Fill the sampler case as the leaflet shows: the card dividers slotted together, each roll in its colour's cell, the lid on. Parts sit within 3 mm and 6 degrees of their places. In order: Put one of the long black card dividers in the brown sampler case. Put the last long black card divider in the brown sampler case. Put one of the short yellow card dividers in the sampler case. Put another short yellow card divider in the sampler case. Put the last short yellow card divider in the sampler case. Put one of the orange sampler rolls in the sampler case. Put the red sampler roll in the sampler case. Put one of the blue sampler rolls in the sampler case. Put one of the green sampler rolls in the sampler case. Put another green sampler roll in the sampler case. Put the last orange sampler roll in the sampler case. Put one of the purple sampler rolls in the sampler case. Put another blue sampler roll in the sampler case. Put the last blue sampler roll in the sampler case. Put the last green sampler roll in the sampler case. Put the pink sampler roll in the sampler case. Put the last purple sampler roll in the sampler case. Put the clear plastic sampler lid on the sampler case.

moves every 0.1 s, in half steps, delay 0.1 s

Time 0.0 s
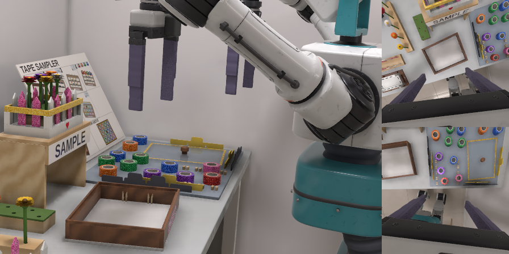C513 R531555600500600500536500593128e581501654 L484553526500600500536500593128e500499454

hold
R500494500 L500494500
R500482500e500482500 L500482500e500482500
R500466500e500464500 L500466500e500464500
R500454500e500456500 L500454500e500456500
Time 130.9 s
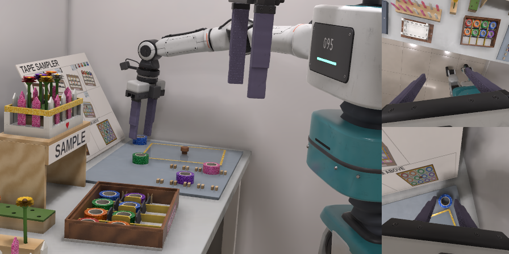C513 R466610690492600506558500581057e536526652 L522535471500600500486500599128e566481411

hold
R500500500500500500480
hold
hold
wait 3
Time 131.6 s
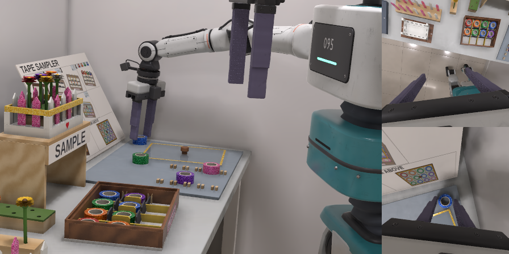C513 R466610690492600506558500581043e536526652 L522535471500600500486500599128e566481411

R500496500
R500476500
R499454497500500500494
R502440479
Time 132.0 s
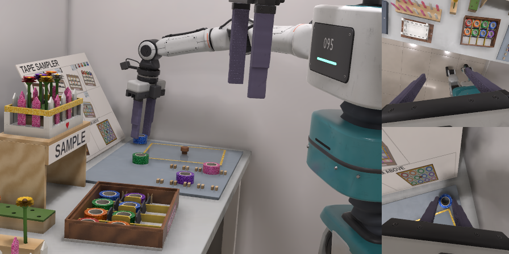C513 R466606690492600506558500581042e538524653 L522535471500600500486500599128e566481411

R505440455500496500500
R510458429500492500500
R513480406498492499500
R514492398498492499500e529492513
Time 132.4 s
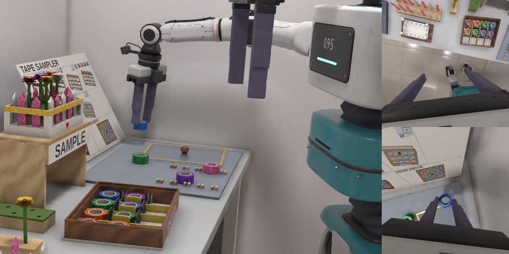C513 R467596678491599507555499583042e547520658 L523535471500600500486500599128e566481411

R513492396498490499500
R515492394498490499500
R515492394499490497500
R513492396499490497500
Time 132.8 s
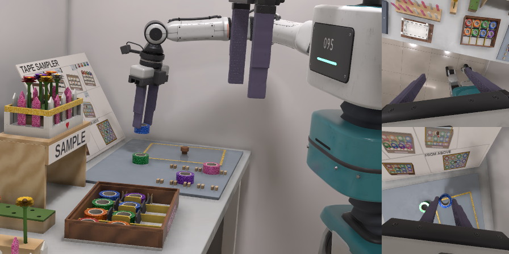C513 R470594656491599506549499587042e551519660 L523535471500600500486500599128e566481411

R513494396496490499500
R513494394496490499500
R515494396498490499500e480488490
R515496396498490499500e472484485
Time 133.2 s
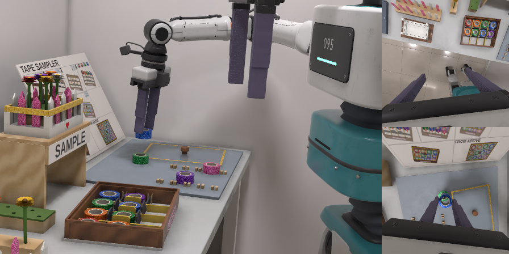C513 R473592633491599505543499590042e547518658 L523535471500600500486500599128e566481411

R513498396498492499500e465484480
R513500396498492499500
R515500396498490499500
R515502396498490499500
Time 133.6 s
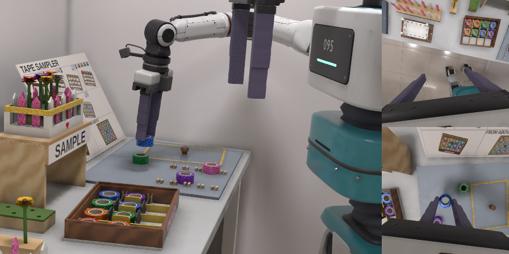C513 R476592610491599504537500593042e539515653 L522535471500600500486500599128e566482411

R512502397500490500500
R512504397500490500500
R515506396498490499500e446486451
R515506396498490499500e446482445
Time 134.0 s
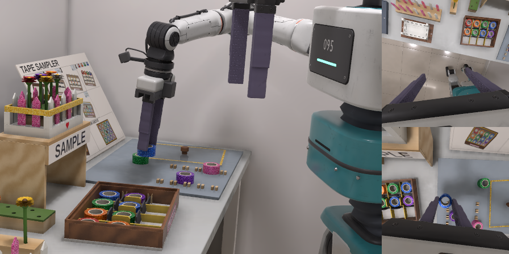C513 R479593587491599504530499595042e527513643 L522535471500600500486500599128e566481411

R512508397498490499500
R512510397498490499500
R513510396497492501500
R515512396499492502500
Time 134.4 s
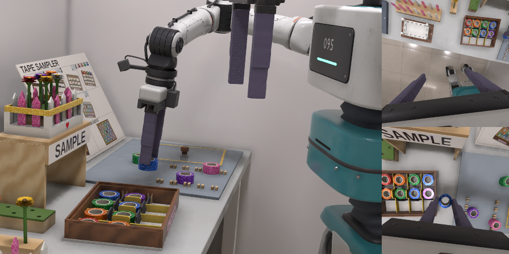C513 R481595565491600503523499597042e515511628 L522535471500600500486500599128e566481411

R514512398500490500500e457498417
R514512398500490500500e464500417
R513512400497490501500e469504413
R512510404497490501500
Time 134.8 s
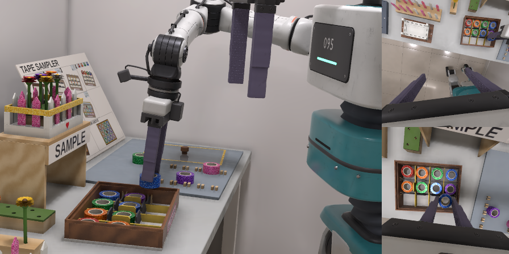C513 R485597542491600503516499599042e506512609 L522535471500600500486500599128e566481411

R511508410497492501500
R510508431500494500500
R505506455500496500500
R502502479
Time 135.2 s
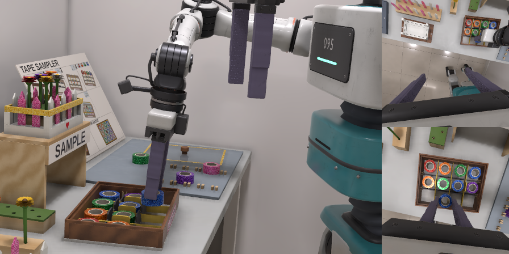C513 R487599525490600502510499599042e503514595 L522535471500600500486500599128e566481411

hold
hold
hold
R500516500499500502500
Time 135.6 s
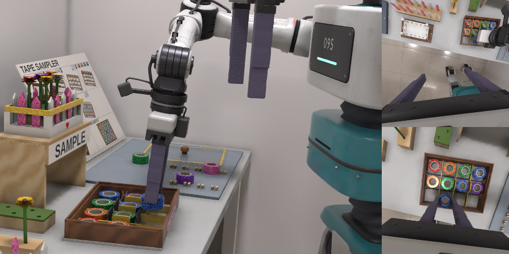C513 R487599523490600501510500599042e503514595 L522535471500600500486500599128e566481411

R502532501
R502540501
R501538503e499514497
R500532500e499512497
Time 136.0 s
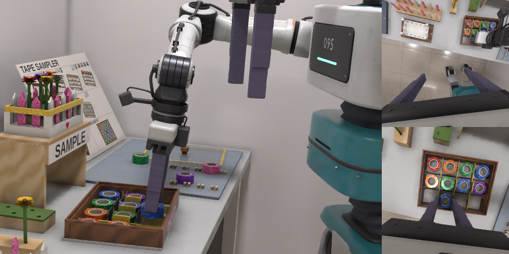C513 R487606524490599501510500599042e503518594 L522535471500600500486500599128e566482411

R500522500500498500510e499512497
R500512500498498499505e500502500
hold
hold
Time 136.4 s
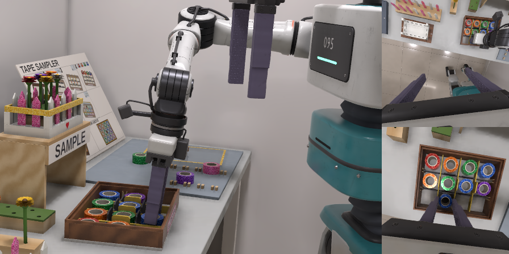C513 R487610524490599500509501600042e503519594 L522535471500600500486500599128e566482411

hold
hold
R500496500
R500476500
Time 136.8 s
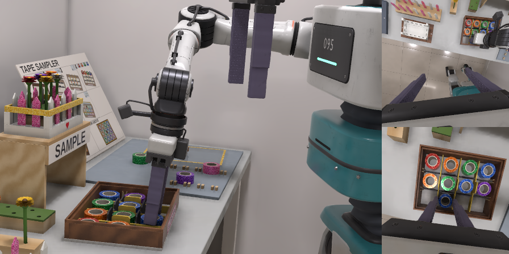C513 R487610524490599500509501600047e503519594 L522535471500600500486500599128e566481411

R500454506
R495448535502492501500
R492456565503484499500
R489470588501478496500
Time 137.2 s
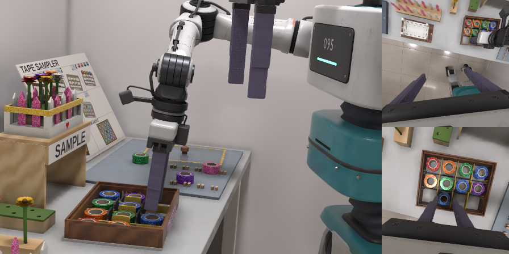C513 R486601529489599501505500600047e505513602 L523535471500600500486500599128e566482411

R486482602501474496500
R487488606503472497500e534492595
R487490606503472497510e538488584
R487490604503472497500e542494579
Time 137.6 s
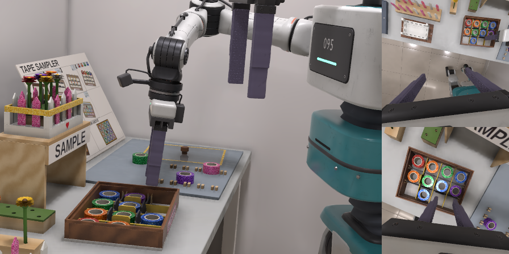C513 R484597551491600499485499599047e512512623 L522535471500600500486500599128e566482411

R487492606503474497500
R485496606503474497500
R485500606503472497500
R487502606503472497500
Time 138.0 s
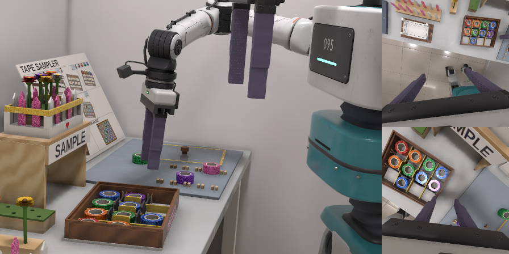C513 R481595574494600499465499594057e523514640 L522535471500600500486500599128e566482411

R487504606503472497500
R487508606503472497500e549508545
R485510606503472497500e544508536
R485514604503474499500e540512530
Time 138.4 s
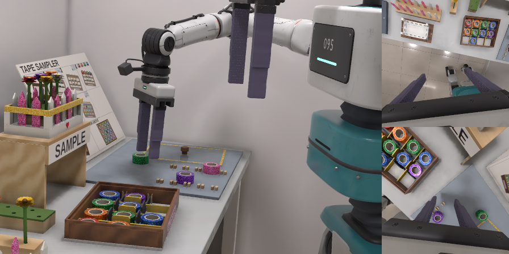C513 R478597597496600499446498584057e535516650 L522535471500600500486500599128e566481411

R487518604503474499500e540512529
R487518604501472498500e531510520
R485518604501472496500
R485518599503474499500
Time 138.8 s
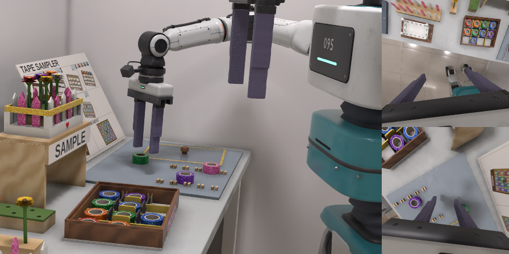C513 R475600620498600499430500571057e542519655 L523535471500600500486500599128e566481411

R488516592503476499500
R490512571501482498500
R495508547500488500500
R496504522502494501500
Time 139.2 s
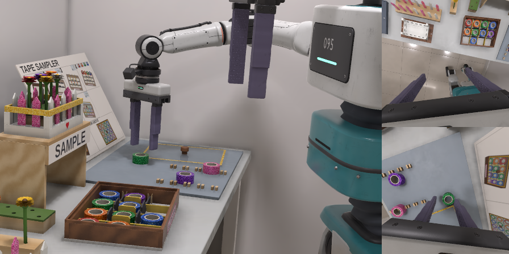C513 R473604638500600499420501560057e544520657 L522535471500600500486500599128e566481411

R500500506502498501500
R500500500
hold
R500502500
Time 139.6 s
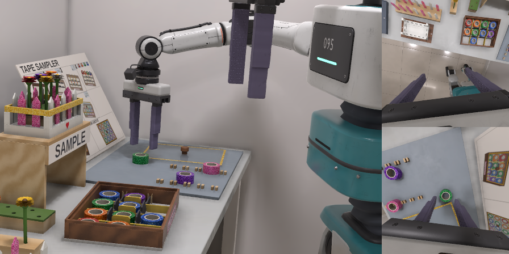C513 R473604640500600499419500558057e544520657 L522535471500600500486500599128e566481411

R500514500
R502526501503500499500
R502528501
R500522500
